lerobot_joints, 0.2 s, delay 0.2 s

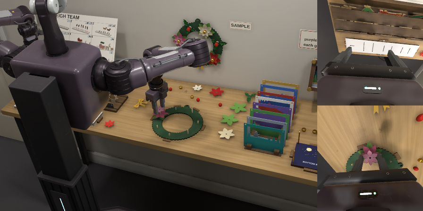R joints 91 46 -114 112 -67 -8 78, 405 -182 50, 0 1 -100, 97 -23 0, 41. L joints -4 115 -3 117 -71 18 120, 372 424 209, 0 0 -100, 0 -100 0, 110. Torso joints 767. Base. Camera -967 -913 1242, 70 38 -60, 39 -91 -11
{"right_j1.pos": 91.0, "right_j2.pos": 45.5, "right_j3.pos": -114.0, "right_j4.pos": 112.0, "right_j5.pos": -67.5, "right_j6.pos": -7.8, "right_j7.pos": 78.3, "right_grip.pos": 38, "left_j1.pos": -4.3, "left_j2.pos": 114.8, "left_j3.pos": -3.1, "left_j4.pos": 117.0, "left_j5.pos": -71.4, "left_j6.pos": 18.4, "left_j7.pos": 120.3, "left_grip.pos": 100, "t1.pos": 766.5, "forward.pos": 0.0, "left.pos": 0.0, "turn_left.pos": 0.0}

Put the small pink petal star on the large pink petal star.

{"right_j1.pos": 91.0, "right_j2.pos": 46.0, "right_j3.pos": -114.1, "right_j4.pos": 112.0, "right_j5.pos": -67.4, "right_j6.pos": -7.8, "right_j7.pos": 77.8, "right_grip.pos": 37, "left_j1.pos": -4.4, "left_j2.pos": 114.8, "left_j3.pos": -3.1, "left_j4.pos": 117.0, "left_j5.pos": -71.4, "left_j6.pos": 18.4, "left_j7.pos": 120.3, "left_grip.pos": 100, "t1.pos": 766.5, "forward.pos": 0.1, "left.pos": 0.0, "turn_left.pos": 0.0}
